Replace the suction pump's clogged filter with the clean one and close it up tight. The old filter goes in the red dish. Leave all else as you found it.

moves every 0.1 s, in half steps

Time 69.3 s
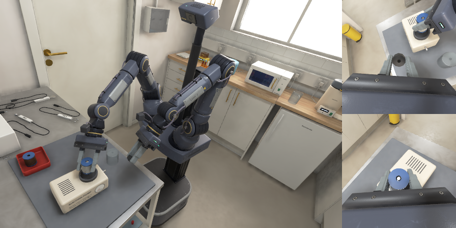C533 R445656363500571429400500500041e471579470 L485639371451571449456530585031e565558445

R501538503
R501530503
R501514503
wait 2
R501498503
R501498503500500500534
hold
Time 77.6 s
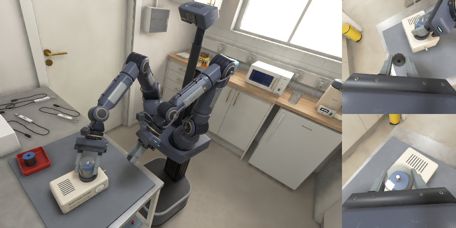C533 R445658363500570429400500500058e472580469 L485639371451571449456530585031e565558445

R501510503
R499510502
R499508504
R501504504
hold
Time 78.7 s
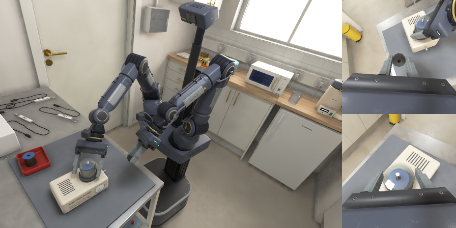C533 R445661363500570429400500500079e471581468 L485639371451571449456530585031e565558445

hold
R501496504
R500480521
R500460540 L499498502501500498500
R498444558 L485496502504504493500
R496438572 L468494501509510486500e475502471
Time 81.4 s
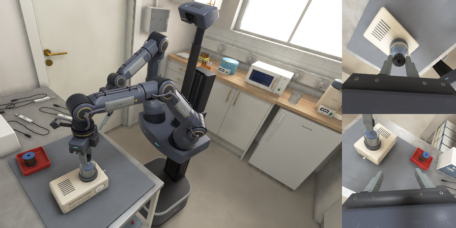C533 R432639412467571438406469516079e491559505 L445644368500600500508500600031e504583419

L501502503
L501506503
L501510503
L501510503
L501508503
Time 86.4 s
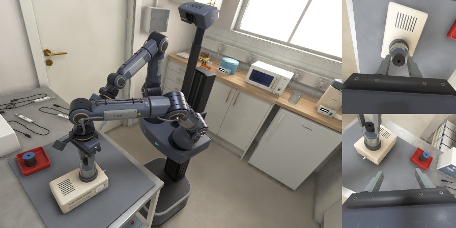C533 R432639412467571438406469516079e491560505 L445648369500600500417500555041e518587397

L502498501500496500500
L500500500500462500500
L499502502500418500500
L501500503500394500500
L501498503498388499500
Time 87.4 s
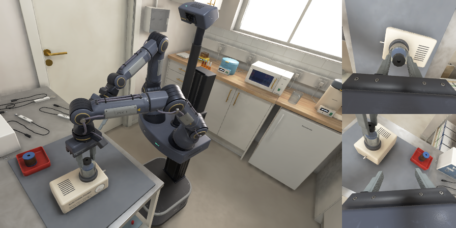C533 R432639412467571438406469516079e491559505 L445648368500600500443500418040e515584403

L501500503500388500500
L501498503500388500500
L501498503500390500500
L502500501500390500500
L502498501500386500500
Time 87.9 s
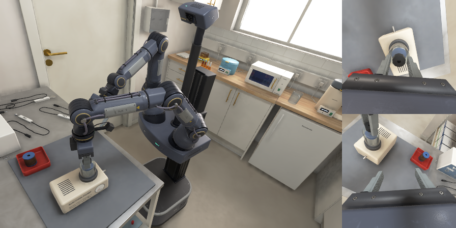C533 R432639412467571438406469516079e491560505 L445648368500600500552500415040e513583407

L501498503500388500500
L501498503500388500500
L501498503500386500500
L501498503500390500500
L502500501498388499500
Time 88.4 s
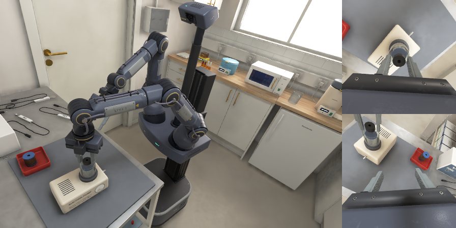C533 R432639412467571438406469516079e491559505 L445648368500600500600500502040e510582412

L502500501498388499500
L501498503499388502500
L501498503499386502500
L502498501500388500500
L501498503500388500500
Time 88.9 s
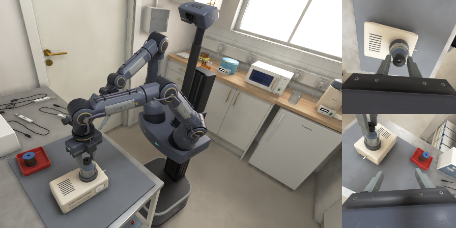C533 R432639412467571438406469516079e491560505 L445648368500600500548500588040e507583416

L501498503500388500500
L501498503500390500500
L502498501500424500500
L502500501500470500500
hold
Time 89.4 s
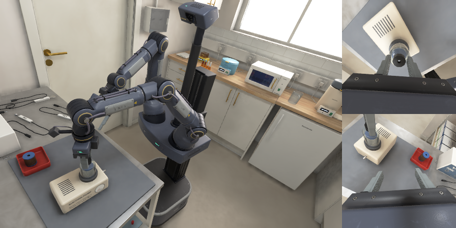C533 R432639412467571438406469516079e491559505 L445648368500600500485500599040e504583419

L501498503
L501498503500500500460
hold
hold
hold
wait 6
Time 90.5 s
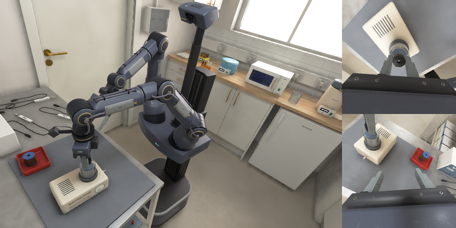C533 R432639412467571438406469516079e491559505 L445648368500600501485500599031e504583419

L501498503499504502500
L501498503499538502500
L502498501500582500500
L502498501500606500500
L502498501500612500500
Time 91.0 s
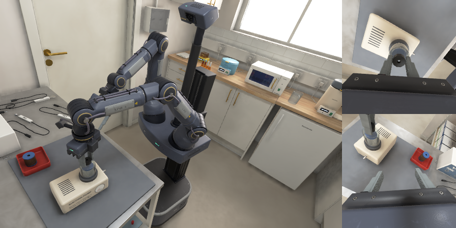C533 R432639412467571438406469516079e491559505 L445648369500600500545500589031e506583417

L502498501500612500500
L502498501500610500500
L502498501500612500500
L502498501500612500500
L500498500500612500500e506502487
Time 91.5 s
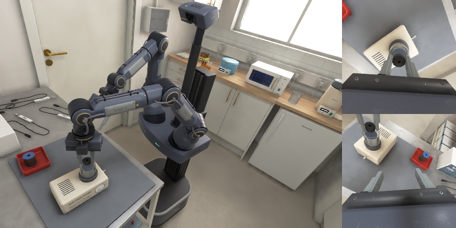C533 R432639412467571438406469516079e491560505 L445648369500600500600500507031e509582412

L500498500500612500500
L500498500500614500500
L500498500500614500500
L500498500500612500500
L500498500500614500500
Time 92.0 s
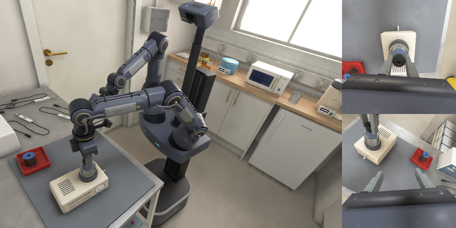C533 R432639412467571438406469516079e491559505 L445648369500600500556500417031e512582408

L500498500500612500500
L500498500500612500500
L499498502500612500500
L499498502500614500500
L499498502500612500500
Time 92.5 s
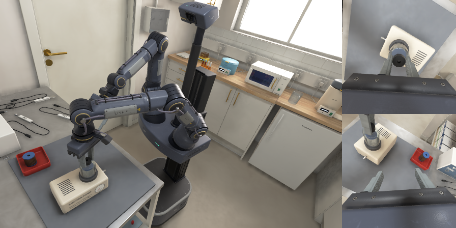C533 R432639412467571438406469516079e491559505 L445648368500600500456500410031e515584404

L499498502500614500500
L499498502500612500500
L499498502500610500500
L499498502500610500500
L499498502501612498500
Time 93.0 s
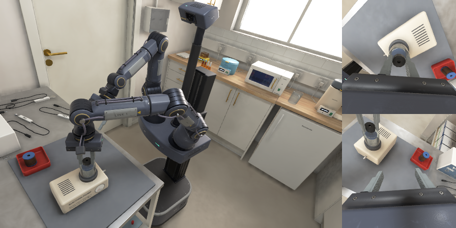C533 R432639412467571438406469516079e491559505 L445648368500600500402500482031e517585399

L499498502501614498500
L501500503500612500500
L501498503500576500500
hold
L501498503500506500500
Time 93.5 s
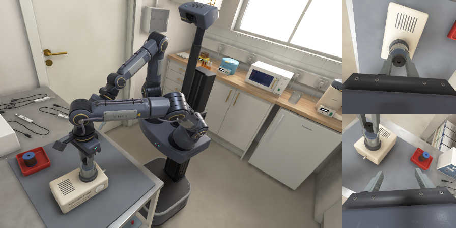C533 R432639412467571438406469516079e491559505 L445648368500600500417500555031e518587396

hold
hold
L501498503500498500510
L501498503500498500509
hold
hold
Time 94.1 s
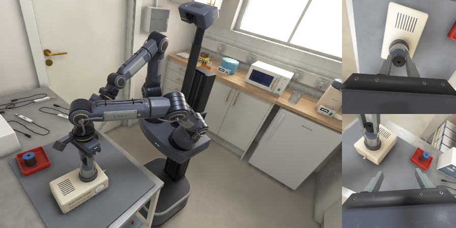C533 R432639412467571438406469516079e491559505 L445648368500600500417500555040e518587396

L501500503500498500500
L501500503500464500500
L501498503500418500500
L501498503500394500500
L501498503500386500500
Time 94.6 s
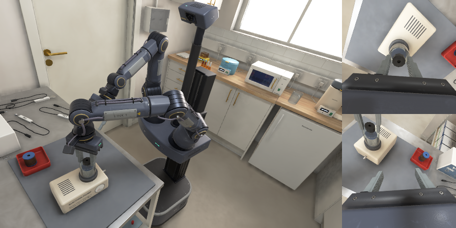C533 R432639412467571438406469516079e491559505 L445648368500600500402500519040e517586398

L502498501500386500500
L500498500500390500500
L501498503500390500500
L501498503500388500500
L501498503500388500500
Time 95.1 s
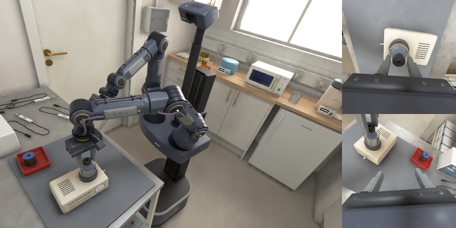C533 R432639412467571438406469516079e491559505 L445648368500600500443500418040e516584402

L501500503500388500500
L501500503500390500500
L502498501500390500500
L502498501500390500500
L501498503500386500500
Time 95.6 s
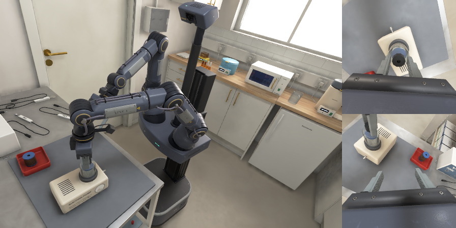C533 R432639412467571438406469516079e491559505 L445648368500600500542500409040e513583407

L501498503500386500500
L501498503500390500500
L502498501500388500500
L501498503500386500500
L501500503500388500500
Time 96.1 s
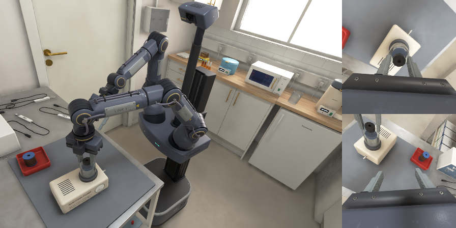C533 R432639412467571438406469516079e491559505 L445648368500600500600500492040e510582411

L501498503500388500500
L502498501500390500500e481506519
L501498503500388500500
L501498503500388500500
L502498501500386500500
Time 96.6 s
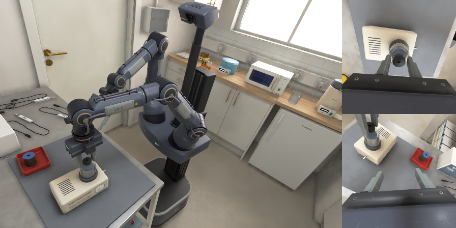C533 R432639412467571438406469516079e491560505 L445648369500600500557499582040e506583416

L502498501500388500500
L501498503498392499500
L501500503498424499500
hold
L502498501500494500500
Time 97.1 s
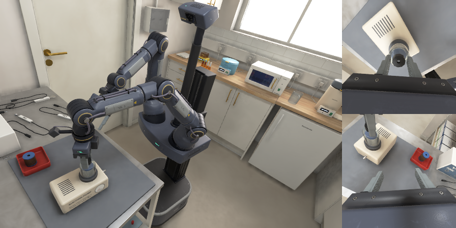C533 R432639412467571438406469516079e491560505 L445648369500600500485500599040e504583420

hold
L502498501499500502460
hold
hold
hold
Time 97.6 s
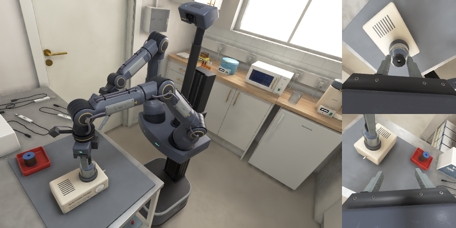C533 R432639412467571438406469516079e491560505 L445648368500600500485500599040e504583420

hold
hold
L501500503500504500500
L502500501500538500500
L502500501500582500500
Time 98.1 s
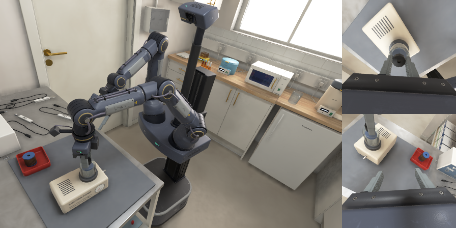C533 R432639412467571438406469516079e491560505 L445648368500600500496500600031e504583419

L502500501500606500500
L502500501500614500500
L502500501500612500500
L502500501500612500500
L502500501500614500500
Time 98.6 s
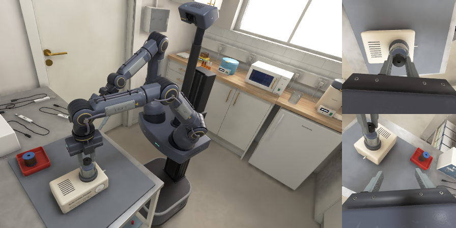C533 R432639412467571438406469516079e491560505 L445648369500600500583500556031e508582414

L502500501500614500500
L502500501500614500500
L500500500500612500500
L500500500500612500500
L500500500500612500500
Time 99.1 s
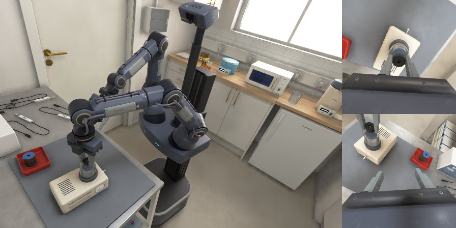C533 R432639412467571438406469516079e491560505 L445648369500600500590500456031e511583410

L500500500500614500500
L500500500500614500500
L500500500500614500500
L500500500500610500500
L500500500500614500500
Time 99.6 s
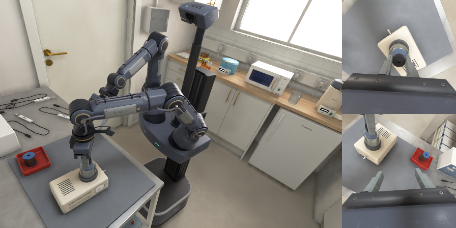C533 R432639412467571438406469516079e491560505 L445648368501600500507500400031e514584405

L500500500500614500500
L499500502500614500500
L499500502500610500500
L499500502502614501500
L499500502502612501500
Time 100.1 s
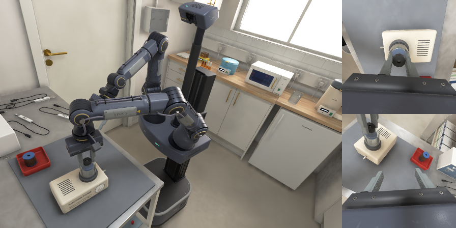C533 R432639412467571438406469516079e491560505 L445648368500600500417500444031e516585401

L499500502500614500500
L499500502500614500500
L499500502500612500500
L501500503500610500500
L501500503500576500500
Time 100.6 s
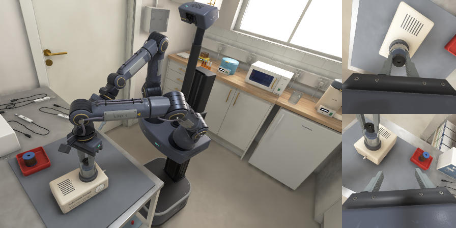C533 R432639412467571438406469516079e491560505 L445649368500600500406500534031e518587397

L501500503500532500500
hold
hold
L501500503500500500510
L501500503500500500509
hold
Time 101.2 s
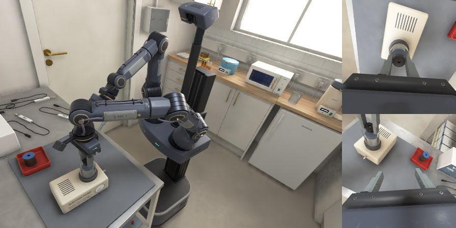C533 R432639412467571438406469516079e491560505 L445649368500600500417500556036e518587396

hold
hold
hold
L501498503500482500500
L501498503500440500500
L499498502500404500500
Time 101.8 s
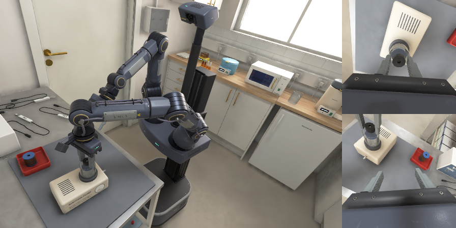C533 R432639412467571438406469516079e491560505 L445649368500600500411500546040e518587397

L502498501500390500500
L501498503500388500500
L502498501500386500500
L499498502500388500500
L501498503500386500500
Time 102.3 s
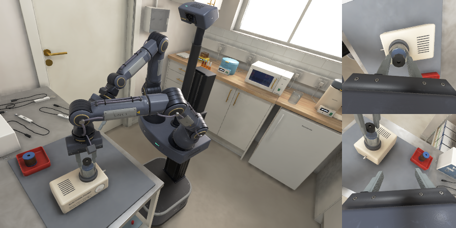C533 R432639412467571438406469516079e491560505 L445649368500600500415500448040e516585401

L501498503498388499500
L502498501498388499500
L501498503500390500500
L502498501500386500500
L501498503500388500500
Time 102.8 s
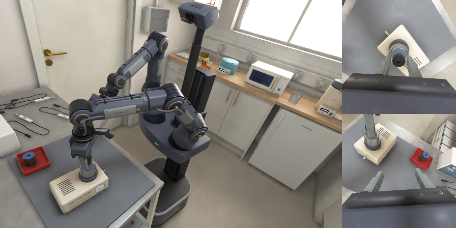C533 R432639412467571438406469516079e491560505 L445649368500600500513500401040e514584405

L501498503500388500500e485496520
L501498503500386500500
L501498503500386500500
L502500501500388500500
L502500501498388499500
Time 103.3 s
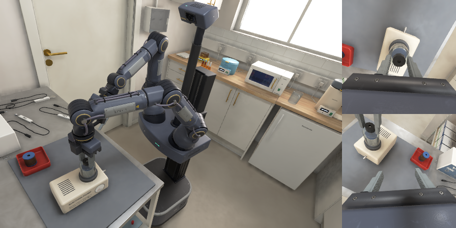C533 R432639412467571438406469516079e491559505 L445649368500600501588500452040e511583410

L501498503498388499500
L501498503500388500500
L501498503500388500500
L501498503500388500500
L501498503499388502500
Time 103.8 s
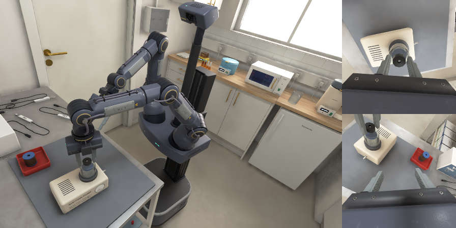C533 R432639412467571438406469516079e491559505 L445649369501600501580499560040e507583415

L502500501498386499500
L502500501498388499500
L501498503500386500500
L501498503499404502500
L502498501500450500500
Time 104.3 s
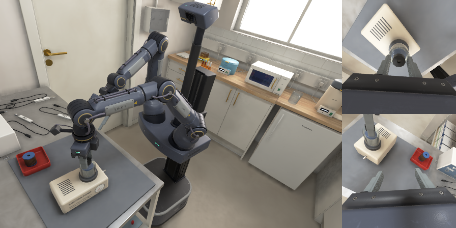C533 R432639412467571438406469516079e491559505 L445649368500600500499500600040e504583419

L502498501500484500500
L502500501500498500500
L501498503
L501498503500502500460
hold
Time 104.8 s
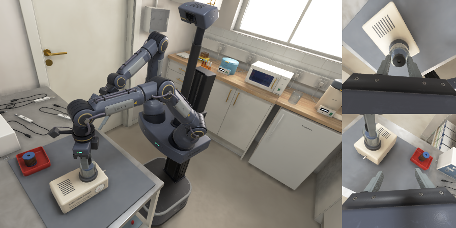C533 R432639412467571438406469516079e491559505 L445649368500600500485500599040e504583419

hold
hold
hold
hold
L502498501500516500500
L502498501500560500500
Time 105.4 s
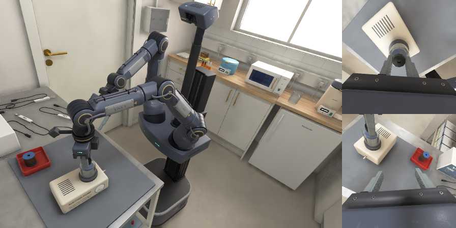C533 R432639412467571438406469516079e491559505 L445649368500600501490499599031e504583419

L502498501500596500500
L502498501500610500500
L502498501500612500500
L502498501500610500500
L502498501500612500500
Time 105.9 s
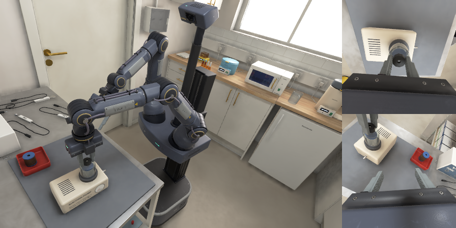C533 R432639412467571438406469516079e491559505 L445649369501600500576500564031e507582415

L502498501502614501500
L500498500502614501500
L500498500502612501500
L500498500500612500500
L500500500500614500500
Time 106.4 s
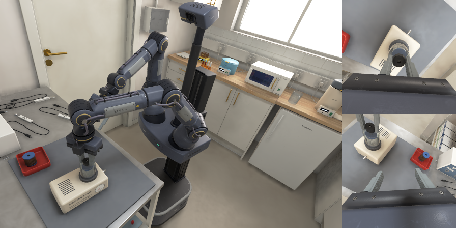C533 R432639412467571438406469516079e491559505 L445649369501600500594500465031e511583410

L500500500500612500500
L500500500500614500500
L500500500500612500500
L500500500502612501500
L500500500502614501500
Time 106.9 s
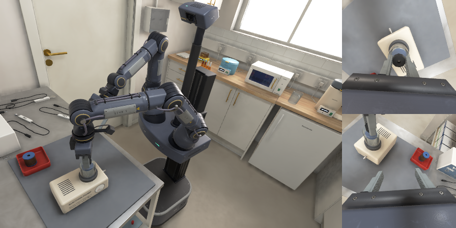C533 R432639412467571438406469516079e491559505 L445649368501600500527500404031e513584405

L499500502501612503500
L499500502501612503500
L499500502502614501500
L499500502500612500500
L499500502500614500500
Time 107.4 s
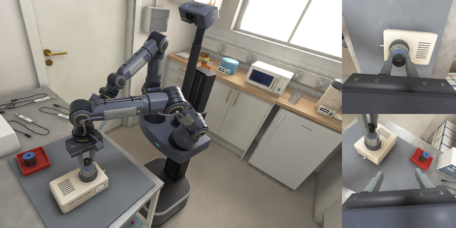C533 R432639412467571438406469516079e491559505 L445649368500600500423500436031e516585401

L499500502502614501500
L499500502502612501500
L499500502500610500500
L499500502500612500500
L501500503500594500500
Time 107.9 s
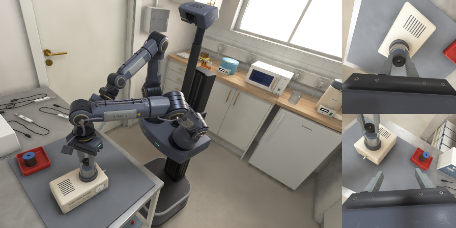C533 R432639412467571438406469516079e491559505 L445649368500600500406500534030e518587397

L501498503500554500500
hold
hold
L501498503500500500510
hold
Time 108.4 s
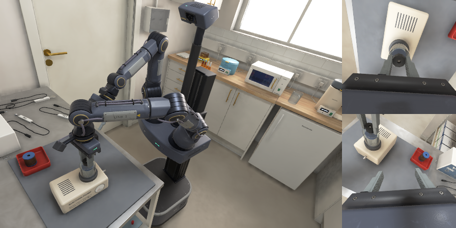C533 R432639412467571438406469516079e491559505 L445649368500600500417500556030e518588396

hold
hold
L501500503500496500500
L501500503500464500500
L501500503500422500500
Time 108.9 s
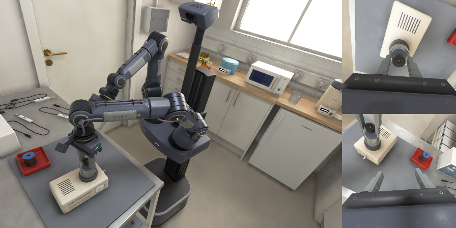C533 R432639412467571438406469516079e491559505 L445649368500600500408500540040e518587396

L501498503500398500500
L502498501500392500500
L500498500500392500500
L499498502500392500500
L501498503500390500500
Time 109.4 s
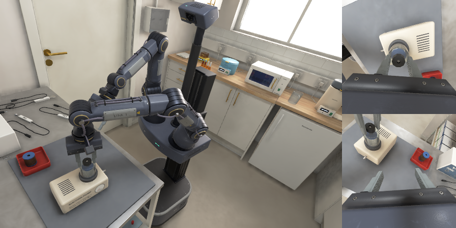C533 R432639412467571438406469516079e491559505 L445649368500600500412500453040e516586400

L501498503498392499500
L502498501498392499500
L501498503500394500500e487496521
L501498503500390500500
L501498503500392500500
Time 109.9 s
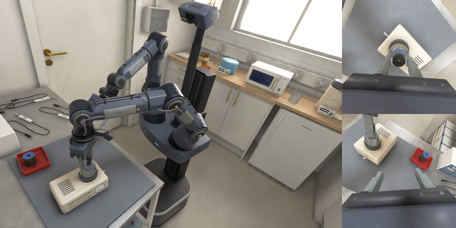C533 R432639412467571438406469516079e491560505 L445649369500600500503500400040e514584405

L502498501500392500500
L502498501500392500500
L501498503500392500500
L501498503500394500500
L501500503500394500500
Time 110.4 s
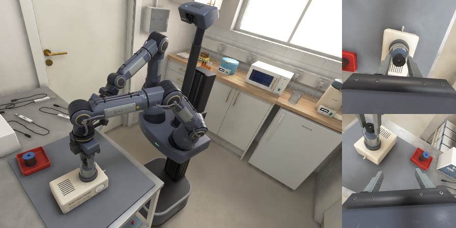C533 R432639412467571438406469516079e491560505 L445649368500600500580500440040e511583409

L501500503500392500500
L501498503500392500500
L502498501498390499500
L501498503498390499500
L501498503500394500500
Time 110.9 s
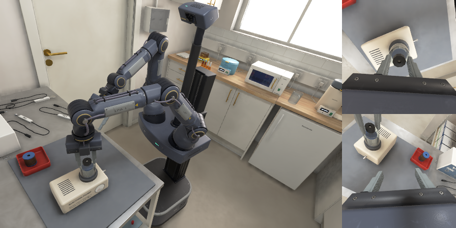C533 R432639412467571438406469516079e491560505 L445649369500600500589500545040e508583414

L502498501500392500500
L502500501500396500500
L501498503500430500500
L501498503500472500500
hold
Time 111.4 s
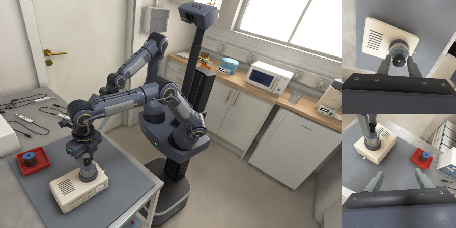C533 R432639412467571438406469516079e491560505 L445649368501600501546499589040e506583416

hold
L502498501499500502460
hold
hold
hold
